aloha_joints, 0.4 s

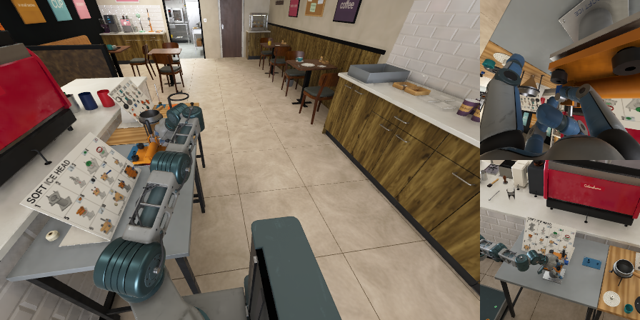R joints 55 53 62 22 -69 46 -47, 209 -748 220, 52 -50 -69, 86 30 42, 51, tips 0 -94 158, 13 0 159, 0 -24 98, -18 0 161. Torso joints 559. Base. Head -98 39. Camera -72 78 722, -10 -77 -64, -99 13 0
[0.952, 0.932, 1.082, 0.392, -1.199, 0.803, -0.827, 0.32, 0.000, -0.094, 0.158, 0.013, 0.000, 0.159, 0.000, -0.024, 0.098, -0.018, 0.000, 0.161, 0.559, 0.000, 0.000, 0.000, -1.704, 0.689]

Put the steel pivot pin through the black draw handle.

[0.928, 0.942, 1.086, 0.386, -1.185, 0.805, -0.825, 0.32, 0.000, -0.093, 0.158, 0.003, 0.000, 0.155, 0.000, -0.023, 0.099, -0.010, 0.000, 0.158, 0.559, 0.000, 0.000, 0.000, -1.703, 0.689]
